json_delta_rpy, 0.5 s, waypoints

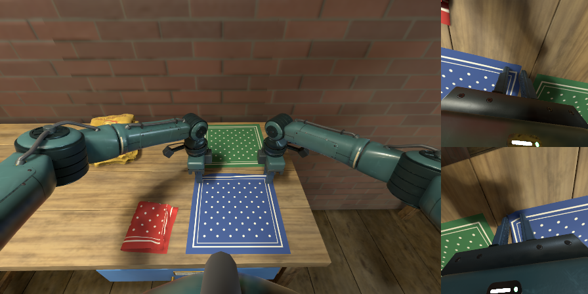R 550 -161 833, -1 -1 -100, -100 -1 1, 24. L 551 72 833, 0 -1 -100, 100 1 0, 24. Base. Head 0 42. Camera 112 0 1363, 74 0 -67, 0 -100 0

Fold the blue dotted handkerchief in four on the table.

{"right": {"position": {"x": -6.4, "y": -1.2, "z": -4.0}, "rotation": {"roll": -0.4, "pitch": -0.1, "yaw": 0.0}, "grip": 0.13}, "left": {"position": {"x": -5.7, "y": 0.5, "z": -3.0}, "rotation": {"roll": 0.1, "pitch": 0.0, "yaw": 0.1}, "grip": 0.13}, "base": {"forward": 0.0, "left": 0.2, "turn_left": 0.0}, "head": {"pan": 0.0, "tilt": 0.2}}
